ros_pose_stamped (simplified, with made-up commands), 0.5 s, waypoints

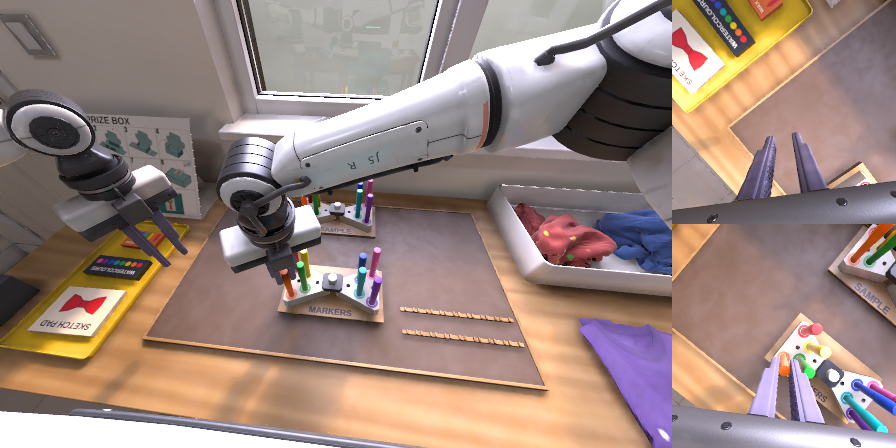R 366 128 140, 14 9 -99, 50 -86 0, 15. L 379 360 159, 0 0 -100, 87 -50 0, 25. Base. Camera 149 8 528, 68 6 -73, 9 -100 0
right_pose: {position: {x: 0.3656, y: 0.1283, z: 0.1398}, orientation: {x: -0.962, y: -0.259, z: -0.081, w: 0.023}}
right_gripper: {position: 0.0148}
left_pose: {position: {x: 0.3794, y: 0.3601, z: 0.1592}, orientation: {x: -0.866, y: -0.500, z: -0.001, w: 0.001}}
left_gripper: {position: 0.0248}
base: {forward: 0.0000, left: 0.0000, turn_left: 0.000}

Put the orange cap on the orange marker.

right_pose: {position: {x: 0.3657, y: 0.1282, z: 0.1388}, orientation: {x: -0.962, y: -0.259, z: -0.080, w: 0.022}}
right_gripper: {position: 0.0298}
left_pose: {position: {x: 0.3794, y: 0.3600, z: 0.1589}, orientation: {x: -0.866, y: -0.500, z: 0.000, w: 0.001}}
base: {forward: -0.0001, left: 0.0000, turn_left: 0.000}
